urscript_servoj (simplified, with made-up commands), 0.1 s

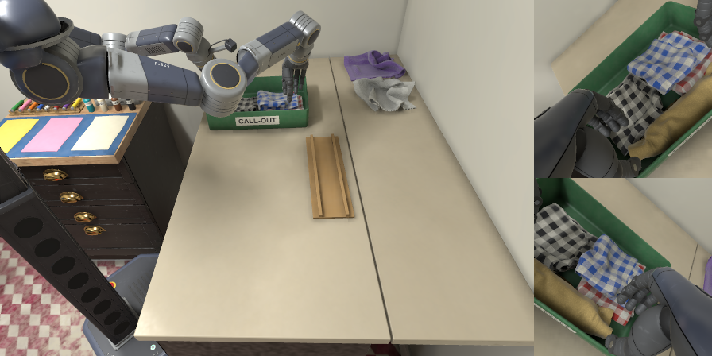R joints 27 73 -61 35 80 -76 -46, 652 -244 105, -18 -7 -98, 64 75 -17, 41, tips 15 19 125, 21 75 125, 4 75 125, -12 76 122, -28 78 110. L joints -12 60 -61 69 22 -99 95, 520 -97 104, -8 -19 -98, -85 -49 17, 43, tips 15 -18 124, 21 -76 125, 4 -76 125, -12 -76 122, -27 -79 110. Torso joints 708. Base. Camera -23 -877 641, 47 54 -70, 71 -70 -7
right: servoj([0.4754, 1.2785, -1.0624, 0.6182, 1.3903, -1.3312, -0.8101])
right: rq_move(145)
right: set_thumb([0.015, 0.019, 0.125])
right: set_index([0.021, 0.075, 0.125])
right: set_middle([0.004, 0.075, 0.125])
right: set_ring([-0.012, 0.076, 0.122])
right: set_little([-0.028, 0.078, 0.110])
left: servoj([-0.2058, 1.0552, -1.0566, 1.2002, 0.3900, -1.7330, 1.6651])
left: rq_move(141)
left: set_thumb([0.015, -0.018, 0.124])
left: set_index([0.021, -0.076, 0.125])
left: set_middle([0.004, -0.076, 0.125])
left: set_ring([-0.012, -0.076, 0.122])
left: set_little([-0.027, -0.079, 0.110])
set_torso([0.708])
set_base([0.000, 0.000, 0.0000])

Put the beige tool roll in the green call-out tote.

right: servoj([0.5145, 1.2666, -1.0607, 0.6864, 1.3821, -1.3316, -0.7738])
right: rq_move(69)
right: set_thumb([0.015, 0.005, 0.124])
right: set_index([0.021, 0.089, 0.125])
right: set_middle([0.004, 0.090, 0.125])
right: set_ring([-0.012, 0.089, 0.122])
right: set_little([-0.027, 0.091, 0.109])
left: servoj([-0.2060, 1.0600, -1.0590, 1.2249, 0.3819, -1.7535, 1.6699])
left: rq_move(71)
left: set_thumb([0.015, -0.005, 0.124])
left: set_index([0.021, -0.089, 0.125])
left: set_middle([0.004, -0.089, 0.125])
left: set_ring([-0.012, -0.089, 0.122])
left: set_little([-0.027, -0.088, 0.109])
set_base([0.000, 0.000, 0.0003])
